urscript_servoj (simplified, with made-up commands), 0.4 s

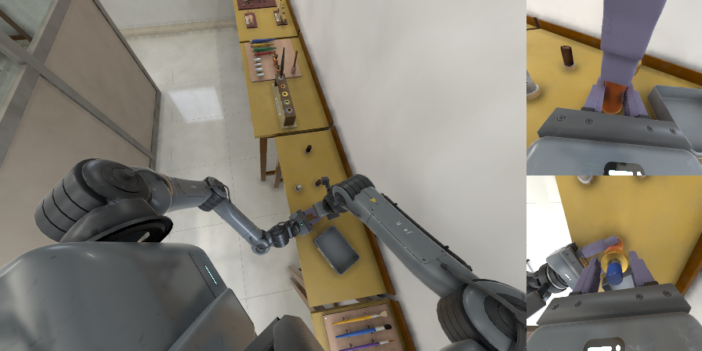R joints 86 4 -119 81 -60 0 -81, 459 -6 96, 0 0 -100, 94 -34 0, 52. L joints 20 12 -94 71 68 -23 -144, 462 -6 38, 96 -16 -21, -16 -99 -1, 34. Torso joints 518. Base. Camera 195 44 825, 23 28 -93, 78 -63 0
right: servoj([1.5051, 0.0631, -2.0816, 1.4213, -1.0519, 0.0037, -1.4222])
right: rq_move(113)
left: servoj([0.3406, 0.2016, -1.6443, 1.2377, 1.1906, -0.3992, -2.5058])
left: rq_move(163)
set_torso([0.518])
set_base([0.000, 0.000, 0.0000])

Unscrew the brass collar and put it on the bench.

right: servoj([1.3946, 0.1081, -1.9085, 1.3834, -1.1905, -0.1101, -0.6559])
left: rq_move(255)
set_base([0.000, 0.000, -0.0003])
